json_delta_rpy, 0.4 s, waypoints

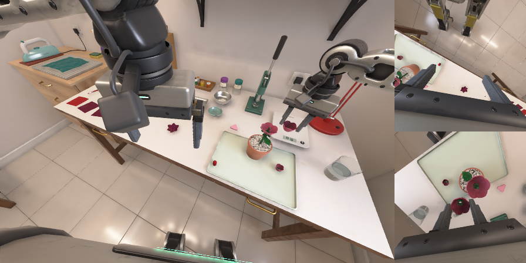R 464 -268 988, 0 0 -100, 56 83 0, 41. L 265 89 1111, 0 0 -100, 0 100 0, 110. Base. Camera 118 9 1307, 65 8 -75, 12 -99 0

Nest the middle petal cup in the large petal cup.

{"right": {"position": {"x": 7.3, "y": 51.5, "z": 13.5}, "rotation": {"roll": 0.1, "pitch": 0.1, "yaw": 0.0}, "grip": 0.36}, "left": {"position": {"x": 0.0, "y": 0.1, "z": 0.0}, "rotation": {"roll": -0.1, "pitch": 0.0, "yaw": 0.0}}}
